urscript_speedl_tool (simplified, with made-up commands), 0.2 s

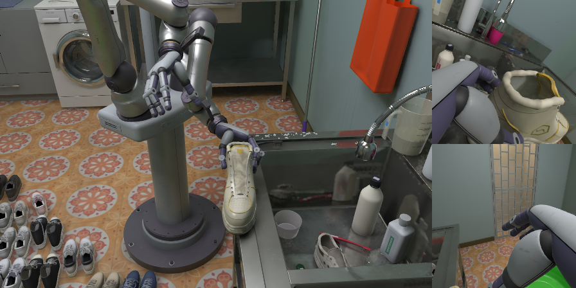R -90 421 807, 40 72 -57, -57 -30 -77, 106, tips 16 -12 136, 28 115 137, 5 116 138, -18 116 134. L 59 636 846, -3 41 -91, -100 0 4, 68, tips 17 -8 137, 26 -92 138, 5 -93 138, -16 -93 134. Camera 985, -1 55 83, 100 1 0

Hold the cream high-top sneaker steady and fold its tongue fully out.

right: speedl(in_tool([0.077, -0.088, 0.092, -0.18, -0.45, -0.51]), a=5)
right: rq_move(0)
right: set_thumb([0.000, 0.000, 0.000])
right: set_index([0.000, 0.000, 0.000])
right: set_middle([0.000, 0.000, 0.000])
right: set_ring([0.000, 0.000, 0.000])
left: speedl(in_tool([0.000, 0.000, 0.000, 0.00, 0.00, 0.00]), a=5)
left: rq_move(105)
left: set_thumb([0.000, -0.011, 0.000])
left: set_index([-0.001, -0.015, 0.000])
left: set_middle([0.000, 0.016, 0.000])
left: set_ring([0.001, 0.016, 0.000])
